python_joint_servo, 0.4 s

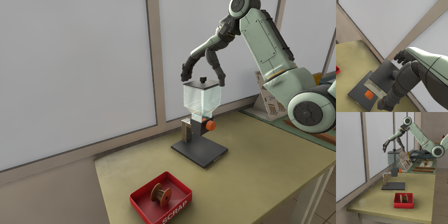R joints -4 35 105 14 -106 -14, 690 104 1084, -2 1 -100, 90 43 -2, 115, tips 20 -22 142, 27 137 142, 5 136 144, -17 136 140. Torso joints 677. Base. Camera 140 484 1260, 84 -36 -41, -41 -91 -5
arm.servo_j([-0.062, 0.608, 1.832, 0.246, -1.842, -0.240])
arm.gripper.move(0.115)
arm.move_thumb(0.020, -0.022, 0.142)
arm.move_index(0.027, 0.137, 0.142)
arm.move_middle(0.005, 0.136, 0.144)
arm.move_ring(-0.017, 0.136, 0.140)
torso.move(0.677)
base.move(0.000, 0.000, 0.000)

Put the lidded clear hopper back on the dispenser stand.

arm.servo_j([-0.078, 0.635, 1.857, 0.218, -1.869, -0.222])
arm.move_thumb(0.020, -0.022, 0.141)
arm.move_index(0.028, 0.136, 0.143)
arm.move_middle(0.005, 0.135, 0.144)
arm.move_ring(-0.017, 0.135, 0.139)
